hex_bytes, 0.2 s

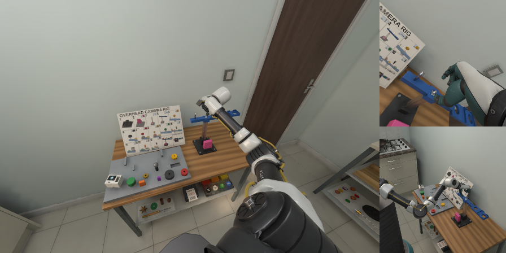R 105 406 695, 2 96 29, -34 -26 90, 31, tips 15 15 124, 15 78 125, 6 44 74, -10 40 66, -21 39 60. Base. Head -41 36. Camera 710, 1 61 79, 100 -2 0

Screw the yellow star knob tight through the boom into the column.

A3D7607FF6F07E2800A3E7F375B80D7E789D80C80080080D80080080D800800800800800800800800
